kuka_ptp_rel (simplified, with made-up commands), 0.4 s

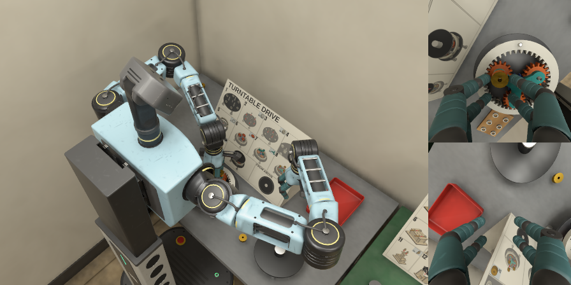R joints 118 80 -124 130 -91 82 93, 363 -296 151, 0 0 -100, -71 70 0, 46, tips 19 -31 131, 19 31 131, -19 31 131, -19 -31 131. L joints 93 10 -105 123 85 -76 145, 256 -27 108, -1 0 -100, -85 -53 0, 29, tips 19 23 131, 19 -23 131, -19 -22 131, -19 22 131. Torso joints 668. Base. Camera -288 -620 1310, 42 45 -79, 70 -71 -4

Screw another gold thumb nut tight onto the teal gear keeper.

R: GRIP(45.9)
L: PTP_REL {A1 0.15, A2 -0.05, A3 -0.01, A4 0.01, A5 -0.02, A6 -0.04, A7 -2.38}
L: GRIP(19.9)
L: SET_thumb({thumb_x 0.0, thumb_y -3.8, thumb_z 0.0})
L: SET_index({index_x 0.0, index_y 5.1, index_z 0.0})
L: SET_middle({middle_x 0.0, middle_y 3.6, middle_z 0.0})
L: SET_ring({ring_x 0.0, ring_y -4.5, ring_z 0.4})
